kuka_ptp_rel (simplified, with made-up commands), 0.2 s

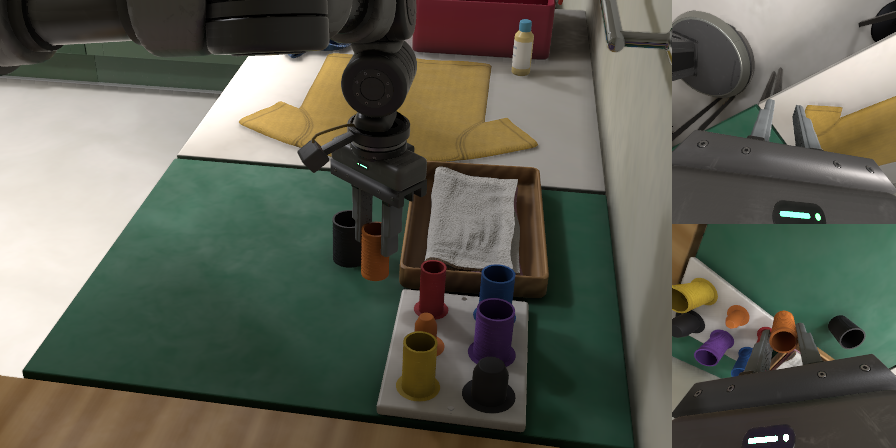R joints 109 51 -124 102 -69 8 123, 502 -411 117, 0 0 -100, -26 97 0, 33. L joints 114 32 -116 118 -70 12 93, 470 230 182, 0 0 -100, 98 17 0, 27. Torso joints 688. Camera 28 -1213 716, 39 75 -53, 88 -47 -1

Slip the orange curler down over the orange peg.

R: PTP_REL {A1 1.10, A2 2.35, A3 -2.08, A4 -5.68, A5 -0.16, A6 1.89, A7 -7.91}
R: GRIP(27.2)
